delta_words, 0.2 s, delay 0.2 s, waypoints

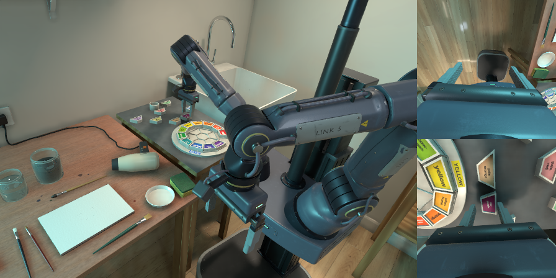R -41 678 1266, 1 100 0, -72 1 69, 50. L 86 442 363, 0 100 0, -60 0 80, 110. Base. Camera 720, 6 55 83, 99 -10 0

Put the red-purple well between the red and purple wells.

R left 3 down 4 away 6 tipaway 0 L right 0 tipaway 0 B500500500
